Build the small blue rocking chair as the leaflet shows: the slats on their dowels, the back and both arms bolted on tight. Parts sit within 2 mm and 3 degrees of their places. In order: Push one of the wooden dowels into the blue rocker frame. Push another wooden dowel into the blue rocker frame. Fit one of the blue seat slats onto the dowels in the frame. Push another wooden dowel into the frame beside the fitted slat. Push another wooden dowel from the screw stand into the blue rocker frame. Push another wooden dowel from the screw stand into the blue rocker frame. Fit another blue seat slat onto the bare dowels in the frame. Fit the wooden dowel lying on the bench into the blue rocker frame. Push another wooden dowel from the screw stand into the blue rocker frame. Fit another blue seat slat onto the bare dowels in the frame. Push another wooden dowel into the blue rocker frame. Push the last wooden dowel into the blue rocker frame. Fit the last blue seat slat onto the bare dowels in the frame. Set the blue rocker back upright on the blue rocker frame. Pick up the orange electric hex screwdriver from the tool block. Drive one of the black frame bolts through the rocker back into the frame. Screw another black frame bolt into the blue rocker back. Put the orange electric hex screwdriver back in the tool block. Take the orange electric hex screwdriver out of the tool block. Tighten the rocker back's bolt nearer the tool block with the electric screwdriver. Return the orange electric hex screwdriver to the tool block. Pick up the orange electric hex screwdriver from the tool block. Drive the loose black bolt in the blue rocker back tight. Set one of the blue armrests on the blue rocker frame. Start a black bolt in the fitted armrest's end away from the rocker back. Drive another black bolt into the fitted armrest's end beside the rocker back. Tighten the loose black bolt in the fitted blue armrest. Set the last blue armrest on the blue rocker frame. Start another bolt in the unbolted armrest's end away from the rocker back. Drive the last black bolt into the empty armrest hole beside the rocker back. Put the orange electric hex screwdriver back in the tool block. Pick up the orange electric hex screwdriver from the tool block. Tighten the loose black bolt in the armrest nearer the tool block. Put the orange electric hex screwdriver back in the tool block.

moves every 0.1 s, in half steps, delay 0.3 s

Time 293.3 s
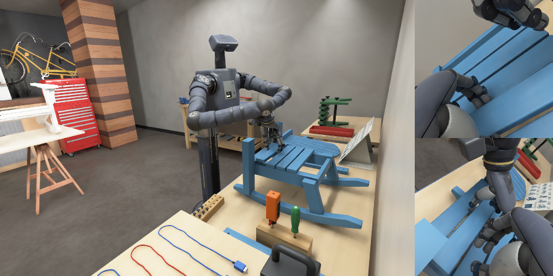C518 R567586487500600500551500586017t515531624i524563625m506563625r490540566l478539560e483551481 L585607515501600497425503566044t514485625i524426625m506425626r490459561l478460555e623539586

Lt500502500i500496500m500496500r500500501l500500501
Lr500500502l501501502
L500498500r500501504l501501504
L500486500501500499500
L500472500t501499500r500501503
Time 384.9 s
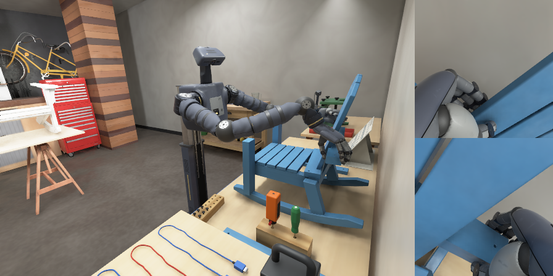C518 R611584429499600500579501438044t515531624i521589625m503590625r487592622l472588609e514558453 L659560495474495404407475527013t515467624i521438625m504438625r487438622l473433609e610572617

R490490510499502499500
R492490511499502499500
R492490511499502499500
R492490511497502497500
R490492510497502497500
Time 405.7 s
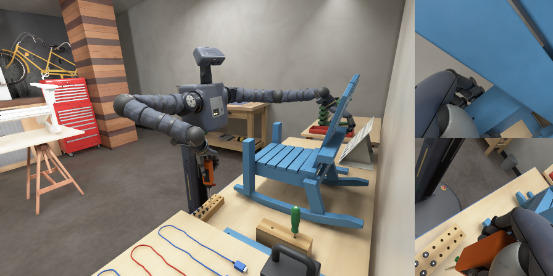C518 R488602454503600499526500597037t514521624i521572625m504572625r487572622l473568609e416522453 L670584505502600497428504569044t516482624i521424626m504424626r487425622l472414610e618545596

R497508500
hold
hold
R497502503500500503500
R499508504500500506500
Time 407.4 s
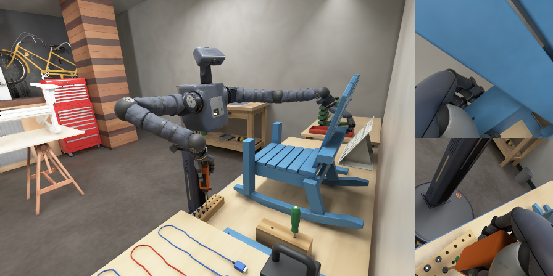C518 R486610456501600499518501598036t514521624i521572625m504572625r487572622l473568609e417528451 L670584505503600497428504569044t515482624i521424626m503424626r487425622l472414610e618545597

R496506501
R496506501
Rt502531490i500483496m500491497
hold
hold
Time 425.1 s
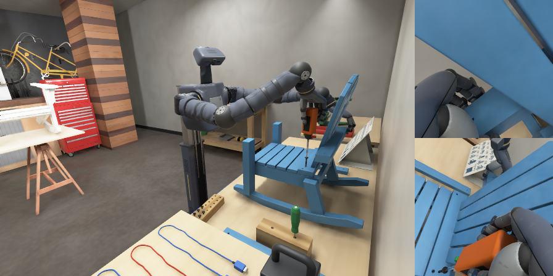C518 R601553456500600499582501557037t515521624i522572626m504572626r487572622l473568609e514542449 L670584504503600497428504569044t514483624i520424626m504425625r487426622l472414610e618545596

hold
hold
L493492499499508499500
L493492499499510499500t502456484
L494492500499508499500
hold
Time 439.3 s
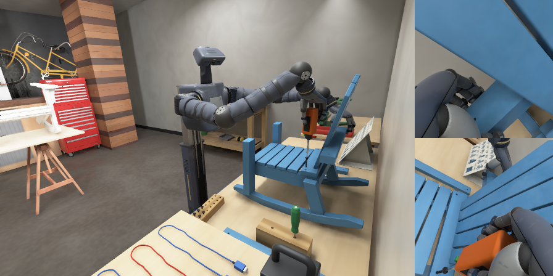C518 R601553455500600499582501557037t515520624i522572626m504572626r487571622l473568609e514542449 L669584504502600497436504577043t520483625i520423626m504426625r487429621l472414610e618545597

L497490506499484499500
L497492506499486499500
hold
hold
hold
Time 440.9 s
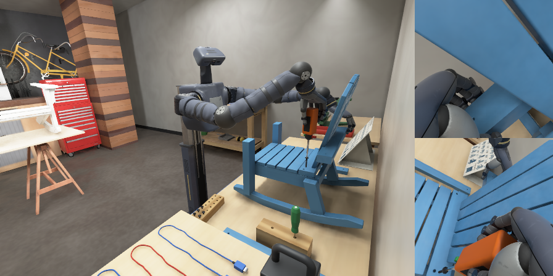C518 R601553455500600499582501557037t515520624i522572626m504572626r487571622l473568609e514542449 L670584505503600497435504576044t517482625i519423626m503425625r488427621l472414610e618545597

L496490501499496499500
L496492504499488499500
L494490503499490499500
L496490501
hold
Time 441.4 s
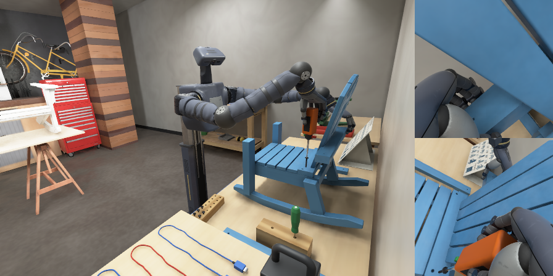C518 R601553455500600499582501557037t515520624i522572626m504572626r487571622l473568609e514542449 L669584504503600497431504572044t515483624i520424626m504425625r488426622l472414610e618545597

Lt497457484i501530490m501512496r500507499
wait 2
L493492499
L492492497
L492492497497498500500
L492492497497494500500
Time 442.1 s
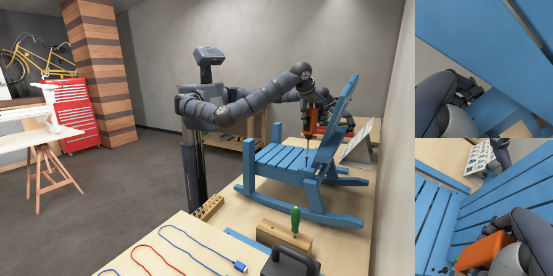C518 R601553455500600499582501557037t515520624i522572626m504572626r487571622l473568609e514542449 L669584505504600497429504570044t514483624i521424626m504424625r487425622l472414610e618545597

L493492499499496499500
Lt500456484i500529491
hold
hold
Rt500527492i499485496m500492497r501495499 L493492499500506500500
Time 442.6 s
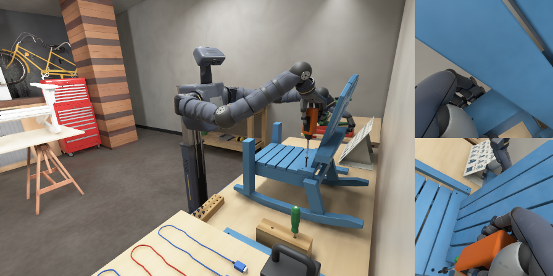C518 R601553455500600499582501557037t515520624i522572626m504572626r487571622l473568609e514542449 L669584504504600497426505567044t512483624i522424625m504424625r487425622l472414610e618545596

L493492499500510500500t502456484
L493490499499510499500
Rt500529492i499484496
Rt501530491i499483496m501491497
hold
hold
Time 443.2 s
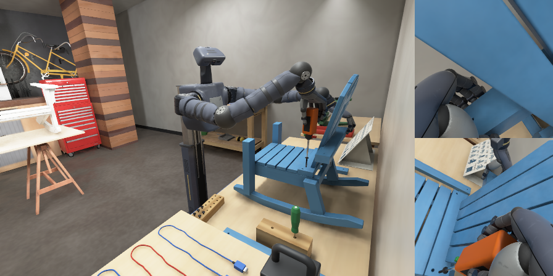C518 R601553455500600499582501557037t515520624i521572625m504572625r488572622l473568609e514542449 L669584504504600497429505570044t514483624i522424626m504424625r487425622l472414610e618545596

hold
L494492500t501456484
L494492500499494499500
L494492500499486499500
L493492499499488499500t503456484
L492492497
hold
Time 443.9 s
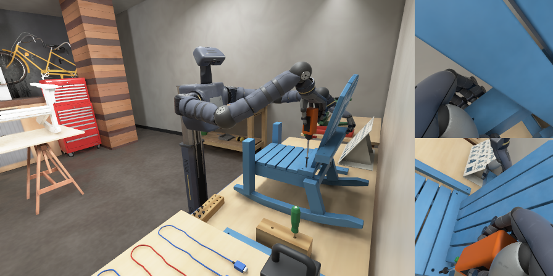C518 R601553455500600499582501557037t515520624i521572626m504572625r488572622l473568609e514542449 L669584504504600497426505567044t513483624i523425626m504424625r487425622l472414610e618545596

Rt501529492i500484496 L493492499500502500500t507456484
L496490499500510500500
L497490500499516499500
L496492501499512499500e503492506
L494492500
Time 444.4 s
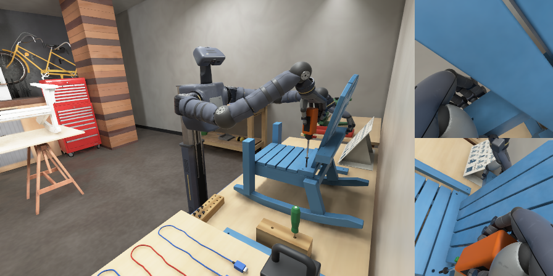C518 R601553455500600499582501557037t515520624i521572626m504572625r488572622l473568609e514542449 L669584504503600498424504565044t512483624i523425626m505424625r488424622l472414610e618545596

hold
hold
L494490500499502499500
hold
hold
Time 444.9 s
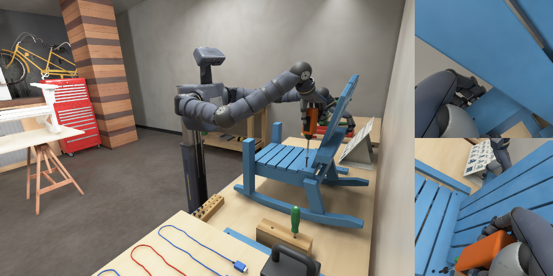C518 R601553455500600499582501557037t515520624i521572626m504572625r488572622l473568609e514542449 L669584504503600497428504570044t515483625i523425626m505425625r488426622l472414610e618544596

L496492501
L499490501t504455483i497529491m500511497
hold
hold
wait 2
Rt501528492i499485496m500492498 L494492500
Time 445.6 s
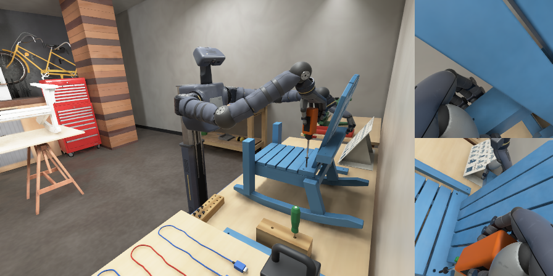C518 R601553455500600499582501557037t515520624i521572626m504572625r488572622l473568609e514542449 L670584504503600497429504570044t515483625i520424625m504425625r487426622l472414610e618544596

hold
hold
hold
L493490499499502499500
L493490499499508499500
L493492499499514499500
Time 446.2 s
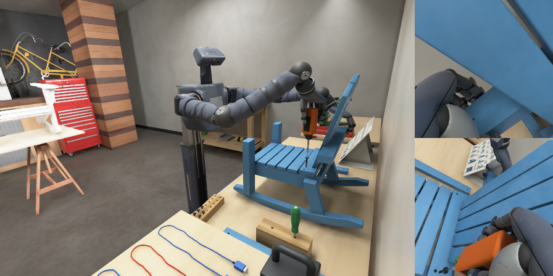C518 R601553455500600499582501557037t515520624i520572626m504572625r488571622l473568609e514542449 L670584505503600497429504570044t515483625i520424625m504425625r487426622l472414610e618544597

L494492500499512499500
hold
hold
L494492500500500500500t500456483i501530490
L494492500500492500500
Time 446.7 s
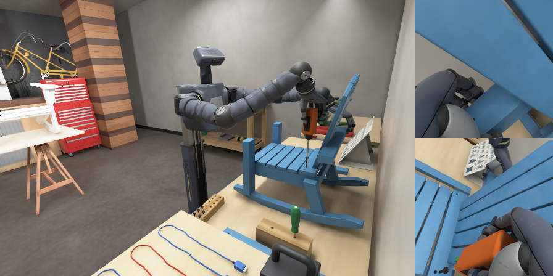C518 R601553455500600499582501557037t515520624i520572626m504572625r488571622l473568609e514542449 L669584504503600496434505575044t518483625i520424626m504425625r487428622l472414610e618545597

L493492499499486499500
L493492499499490499500
L494492500
hold
hold
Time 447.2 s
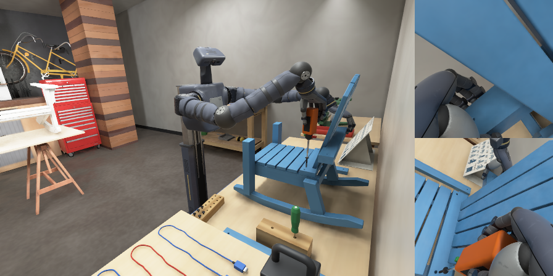C518 R601553455500600499582501557037t515520624i520572626m504572625r488571622l473568609e514542449 L669584504503600497429505570044t516483624i521424626m504425625r487426622l472414610e618544597

hold
L496492501499502499500
L497492503499514499500
L496490504497522497500
L492490500497518497500
L489492494t497456484r500505499
hold
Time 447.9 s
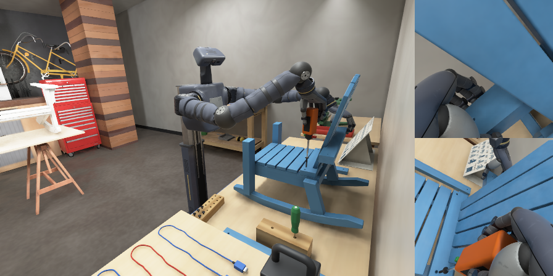C518 R601553455500600499582501557037t515520624i520572626m504572625r488571622l473568609e514542449 L670584505504600496434505575044t519483624i521423626m504425625r487428622l472414610e618545598

hold
L496492501499492499500
L497492503499482499500t495456484
L497490503
L497490503499496499500
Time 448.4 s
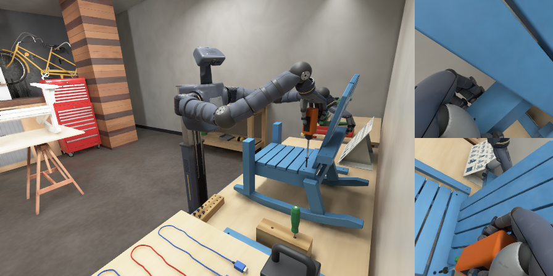C518 R601553455500600499582501557037t515520624i520572626m504572625r488571622l473568609e514542449 L669584504504600496434505575044t519483624i521423626m504425625r487428622l472414610e618545597

hold
hold
hold
hold
L492490500
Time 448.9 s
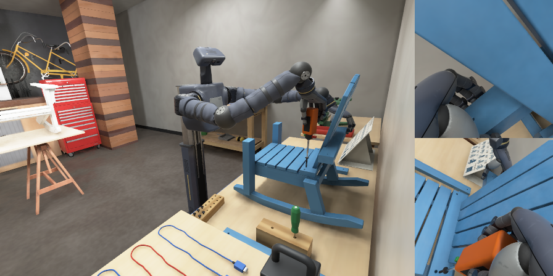C518 R601553455500600499582501557037t515520624i520572626m504572625r488571622l473568609e514542449 L670584505504600496429505570044t515483624i521424625m504425625r487426622l472414610e618545597

L490490499499504499500
L493490501497514497500
L494492503499524496500
L494492500499520496500
L489490494
hold
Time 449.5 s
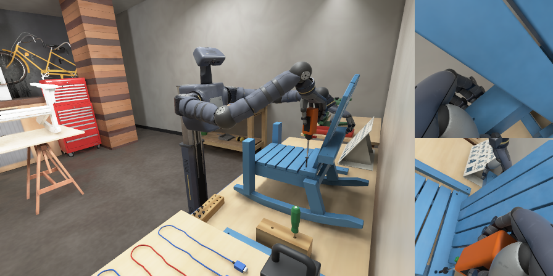C518 R601553455500600499582501557037t515520624i520572626m504572625r488571622l473568609e514542449 L669583505504600496433506574044t517483625i521423625m504425625r487427622l472414610e618545598

Lt494456483r501506499
L496490501497494497500
L497490503496484499500
L497490503
L497490503499498499500
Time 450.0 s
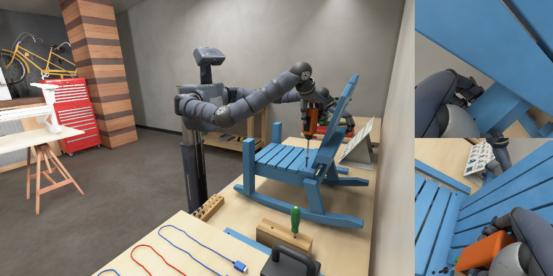C518 R601553455500600499582501557037t515520624i520572626m504572625r488571622l473568609e514542449 L669584504505600496436506577044t519483625i521423625m504425625r487428622l472414610e618546598

L496490501
hold
hold
hold
R489504509
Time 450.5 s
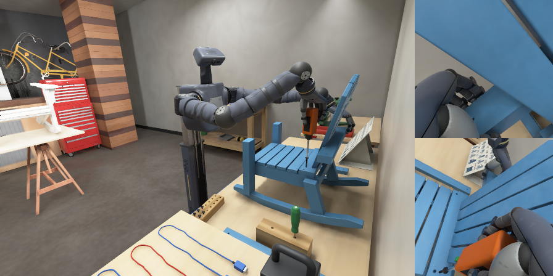C518 R601553455500600499582501557037t515520624i520572626m504572625r488571622l473568609e514542449 L669583505505600496430506571044t515483624i521424625m504425626r487426622l472414610e618545598

R483512514
R486510511
R492502506
hold
hold
hold
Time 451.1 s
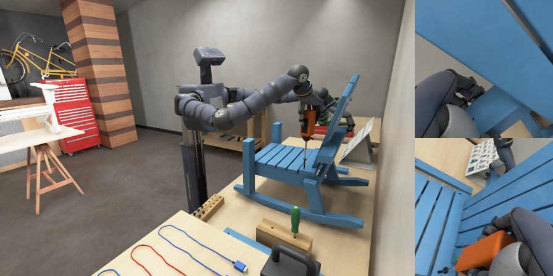C518 R599556457500600499582501557037t515520624i520572626m504572625r488571622l473568609e513545448 L669583505505600496430506571044t515483624i521424625m504425626r487426622l472414610e618545598

R494496500
R496498499
R497500500
R499502501
R496504501
R494504500t502529491i501485496r499496499
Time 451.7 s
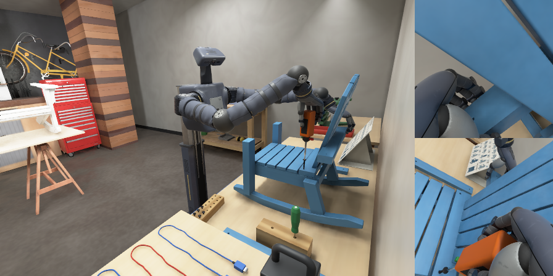C518 R599556457500600499582501557037t515520624i520572626m504572625r488571622l473568609e513545448 L669583505505600496430506571044t515483624i521424625m504425626r487426622l472414610e618545598

R494500500
hold
hold
R497504503
R499512501e496504499
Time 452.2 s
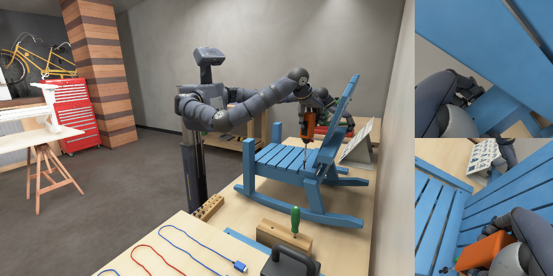C518 R600558457500600499582501557037t515521624i522572626m504572625r487572622l473568609e512546448 L669583505505600496430506571044t515483624i521424625m504425626r487426622l472414610e618545598

R500516500e496504499
R499516499
R497516500
R496516501
R496512501
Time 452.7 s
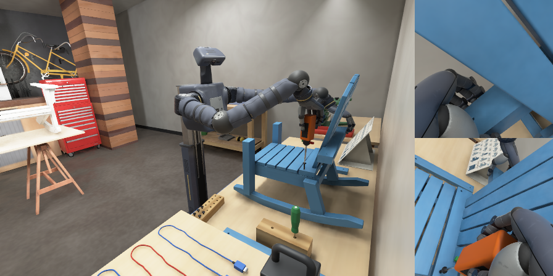C518 R600561457500600499582501557037t515521624i522572626m504572626r487572622l473568609e512548448 L669583505505600496430506571044t515483624i521424625m504425626r487426622l472414610e618545598

R496516499t502530491i499484496m500491497r501495499
hold
R497516497t502531491i499483496m500490497
Rt502532490
hold
